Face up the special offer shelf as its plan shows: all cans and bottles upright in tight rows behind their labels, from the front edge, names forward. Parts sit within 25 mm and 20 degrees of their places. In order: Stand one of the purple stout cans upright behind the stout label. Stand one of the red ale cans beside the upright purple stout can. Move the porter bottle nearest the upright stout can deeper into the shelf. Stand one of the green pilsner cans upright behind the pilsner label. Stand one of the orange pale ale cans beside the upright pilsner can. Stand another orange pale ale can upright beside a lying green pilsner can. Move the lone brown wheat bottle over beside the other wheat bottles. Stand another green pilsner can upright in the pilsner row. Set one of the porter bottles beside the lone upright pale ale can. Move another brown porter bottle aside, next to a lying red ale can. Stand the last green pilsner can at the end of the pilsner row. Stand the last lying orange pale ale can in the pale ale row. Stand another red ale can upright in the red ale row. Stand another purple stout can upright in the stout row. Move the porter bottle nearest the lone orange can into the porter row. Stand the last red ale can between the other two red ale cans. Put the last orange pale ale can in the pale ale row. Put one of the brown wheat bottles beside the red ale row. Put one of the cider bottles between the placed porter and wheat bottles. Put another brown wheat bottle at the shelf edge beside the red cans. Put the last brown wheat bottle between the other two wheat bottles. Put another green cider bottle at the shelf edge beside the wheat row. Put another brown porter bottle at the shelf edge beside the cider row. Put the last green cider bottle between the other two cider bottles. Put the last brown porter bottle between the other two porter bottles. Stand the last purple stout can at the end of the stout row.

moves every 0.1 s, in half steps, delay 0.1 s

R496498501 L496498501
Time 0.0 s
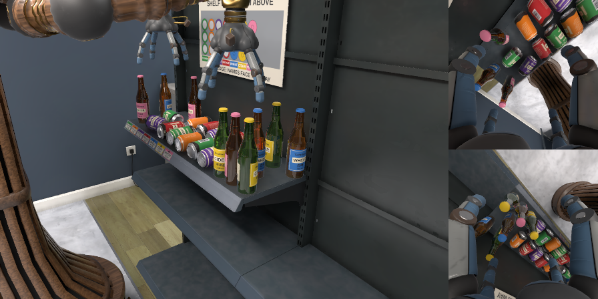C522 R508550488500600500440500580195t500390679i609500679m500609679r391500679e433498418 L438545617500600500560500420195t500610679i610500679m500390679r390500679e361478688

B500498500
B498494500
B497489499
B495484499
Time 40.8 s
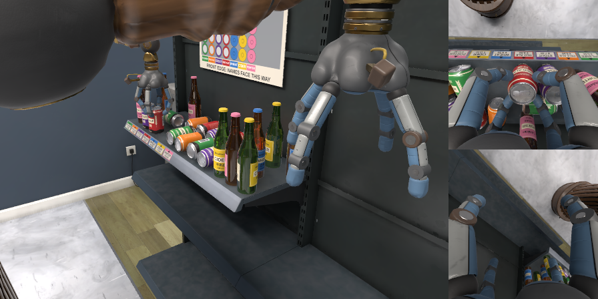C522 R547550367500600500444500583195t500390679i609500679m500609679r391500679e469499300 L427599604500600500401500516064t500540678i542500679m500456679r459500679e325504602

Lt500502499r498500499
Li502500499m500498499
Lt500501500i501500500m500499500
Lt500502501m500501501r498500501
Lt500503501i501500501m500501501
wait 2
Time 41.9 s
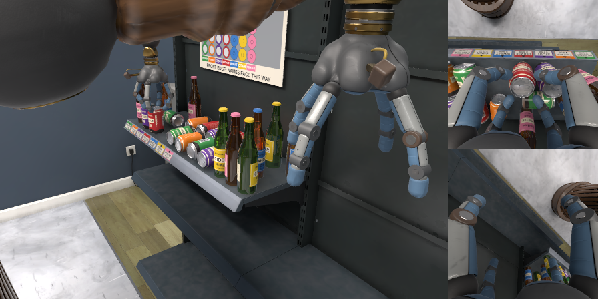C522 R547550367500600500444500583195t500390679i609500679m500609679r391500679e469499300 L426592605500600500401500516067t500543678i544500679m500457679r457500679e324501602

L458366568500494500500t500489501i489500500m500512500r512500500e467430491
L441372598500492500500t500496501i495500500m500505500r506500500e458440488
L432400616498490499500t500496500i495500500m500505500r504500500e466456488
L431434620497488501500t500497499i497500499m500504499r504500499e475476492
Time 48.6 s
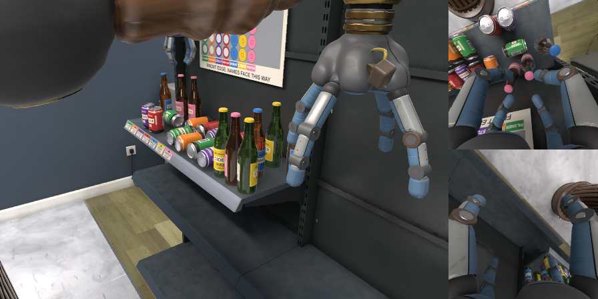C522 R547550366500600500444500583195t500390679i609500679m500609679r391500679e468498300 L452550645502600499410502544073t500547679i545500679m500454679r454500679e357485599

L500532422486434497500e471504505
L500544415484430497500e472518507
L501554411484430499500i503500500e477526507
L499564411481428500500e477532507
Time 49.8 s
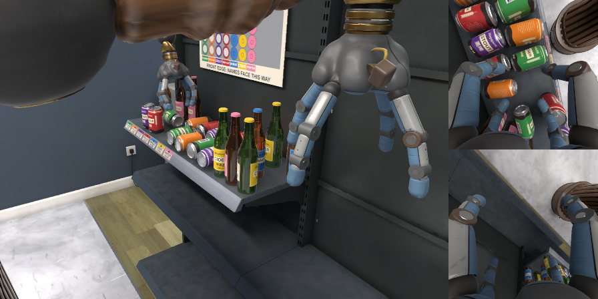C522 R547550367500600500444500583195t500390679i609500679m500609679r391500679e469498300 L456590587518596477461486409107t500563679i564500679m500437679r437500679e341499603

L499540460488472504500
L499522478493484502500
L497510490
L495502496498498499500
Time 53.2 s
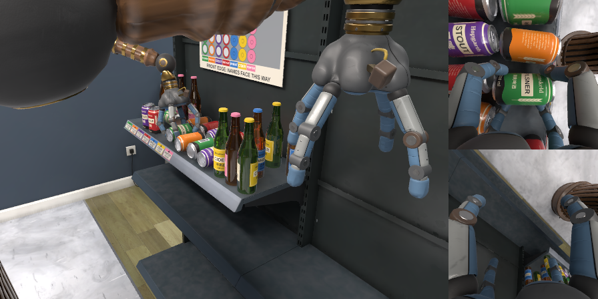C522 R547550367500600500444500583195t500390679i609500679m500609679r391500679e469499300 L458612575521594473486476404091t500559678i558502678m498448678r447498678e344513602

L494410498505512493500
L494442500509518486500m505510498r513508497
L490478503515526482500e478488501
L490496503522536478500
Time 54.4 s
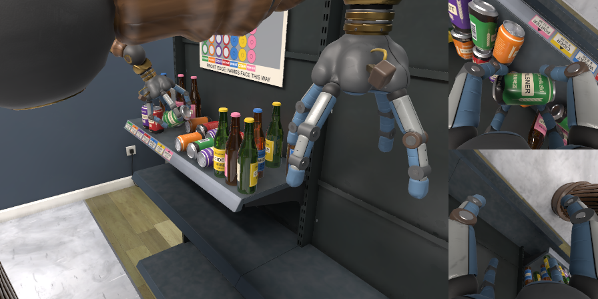C522 R547550367500600500444500583195t500390679i609500679m500609679r391500679e469499300 L454597577554584505420553470091t500559679i558502678m498449678r447499678e323500602

L484500503567552485500e477518498
Re506504502 L484500503570550488500e482524498
Re506500502 L487498502571546491500e488526498
L487500502573544496500i489492498
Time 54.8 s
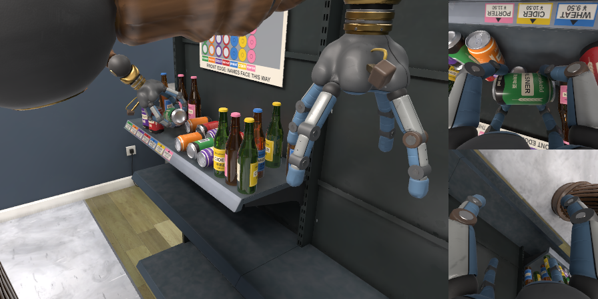C522 R547550367500600500444500583195t500390679i609500679m500609679r391500679e469499300 L452596578568571521427560534091t500559679i558502678m498449678r447499678e317503601

L484502503578540500500
L486502504582538501500
L486502504585534504500e539510505
L486500504584528508500e557502507
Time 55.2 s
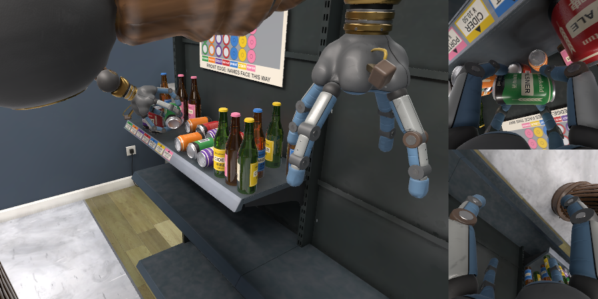C522 R547550367500600500444500583195t500390679i609500679m500609679r391500679e469499300 L449597580577553536446522582091t500559679i558502678m498448678r448499678e317507601

L489500502583524510500i489491497m508509498e537532502
L489502502576518512500e496572494
L489502502568512511500e477588488
L488508504557508511500e488576485
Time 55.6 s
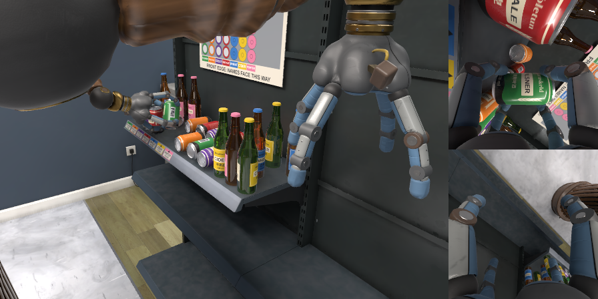C522 R548550367500600500444500583195t500390679i609500679m500609679r391500679e469499300 L448596581581533549463464586092t500559679i558502678m499448678r448499678e323514601

L489518502547506510500e491568484
L493528502538504507500e501560485
L495536502526502505500e499556485
L497526501516500503500e493548485
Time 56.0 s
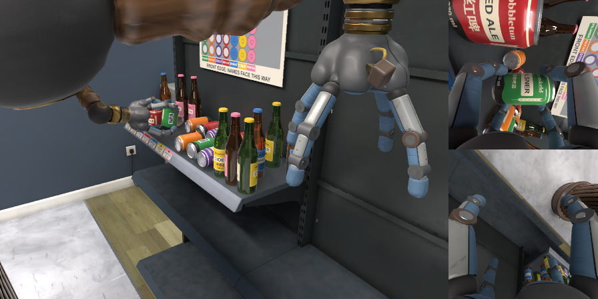C522 R547550367500600500444500583195t500390679i609500679m500609679r391500679e469499300 L446601581581521554470434569092t500559679i558502678m499448678r448499678e320529598

L496514499e486536487
Le490518492
L494498500500500500500
hold
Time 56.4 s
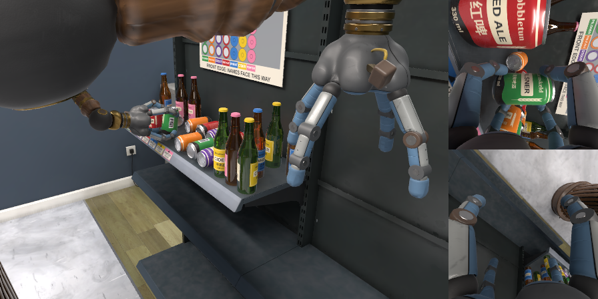C522 R547550367500600500444500583195t500390679i609500679m500609679r391500679e469499300 L446604581581519556471431566092t500559679i558502678m499448678r448498678e318537596

hold
L498508499497500497500
L499516497495500496500
L497520497495498496500
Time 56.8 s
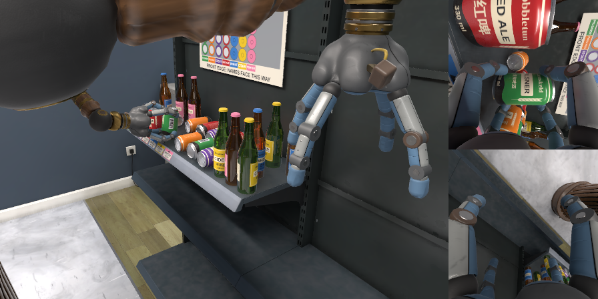C522 R547550367500600500444500583195t500390679i609500679m500609679r391500679e469499300 L446606581581519555470432567092t500559679i558502678m499448678r448498678e317537595

L496520499497498497500t499494499i491496498m504507498r509504498
Lt500498499i497498499m502503499r503502499
L496500499498500499500t500501500i501500500m500499500r499500500
Lt500502500i501500500m500499500
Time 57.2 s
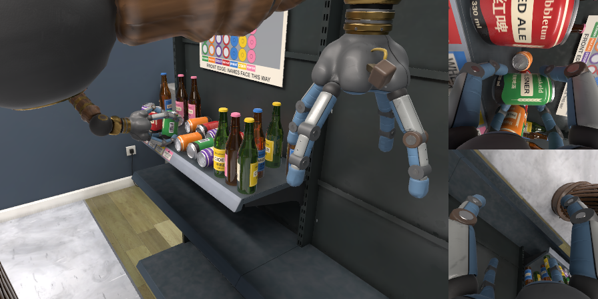C522 R547550367500600500444500583195t500390679i609500679m500609679r391500679e469499300 L446609581581519556469434568092t500559678i559502678m499447678r447497678e317541594

L497498501t500501500i500499500
L497496501t500501500i501499500r499502500
L497494501t500504500i504499500m500497500r495502500
L497492501497500503500i506498500m501490500r490501500
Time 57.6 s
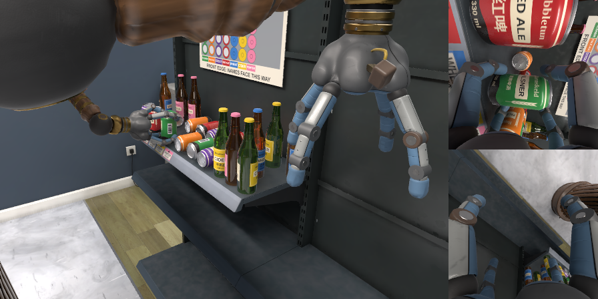C522 R547550367500600500444500583195t500390679i609500679m500609679r391500679e469499300 L446608581581519556469434568096t500561678i560502678m498445678r446498678e317541594

L496492501492500510500t500502500i504499500r491501500
L496490501487500519500i501499500
L496488501483500526500m501498500
L496486499479500531500m501500501
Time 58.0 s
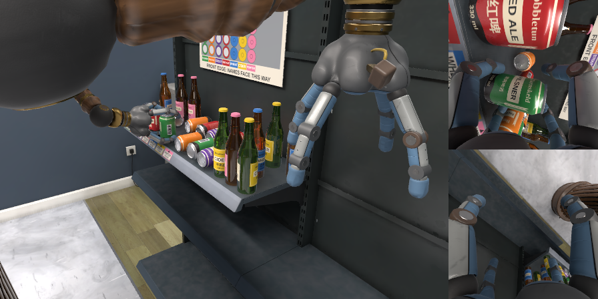C522 R547550367500600500444500583195t500390679i609500679m500609679r391500679e469499300 L446607581578531554475436573108t500564678i565501678m499436678r437499678e317535596

L498486499477500535500
L497484501474500538500e555376525
L497484501474500540500
L498484499474500540500r500501501
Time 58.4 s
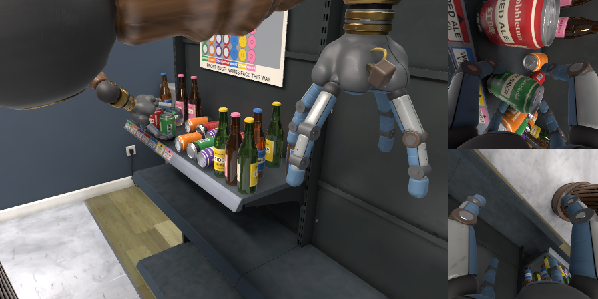C522 R547550367500600500444500583195t500390679i609500679m500609679r391500679e469499300 L445605581566560546491446584108t500564678i564500678m500437679r437499678e325514602

L497484501474500540500
L497484501474500538500t500495500i495500500m500506499r505500500
L497486501476500534500t500489501i489500501m500511500r511500500
L497488503476500534500t500489500i488500500m500512500r512500500
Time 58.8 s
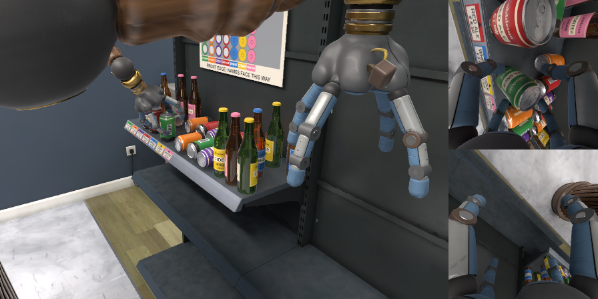C522 R547550367500600500444500583195t500390679i609500679m500609679r391500679e469499300 L444603580546583532504462593102t500561679i562500678m500439679r439500679e339485601

L498488506476496532500t500490500i488500500m500510500r511500500e565412472
L501486504479492531500t500497499i495500499m500505499r505500499e549454481
L501488504479490531500t500498500i498500500m500502500r502500500e534492493
L499490504478480528500t500499500i498500500m500502500r502500500e517530506
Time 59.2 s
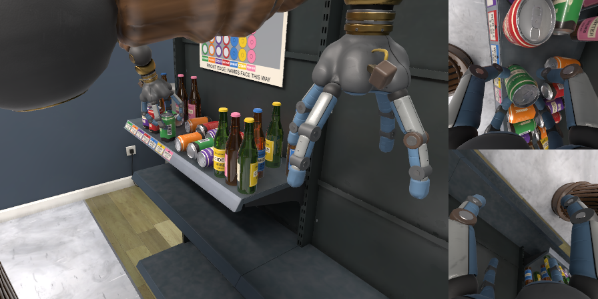C522 R547550366500600500444500583195t500390679i609500679m500609679r391500679e469499300 L444601580524595518507480598081t500550678i550500678m500450678r450500678e351468597

L497492503476472528500t500495499i493500498m500507498r507500498e510558514
L497494503478466522500t500498500i498500500m500501500r501500500
L497496503481462517500t500497499i496500499m500504499r504500499
L497498501488466511500t500501501i502500501m500497501r498500501
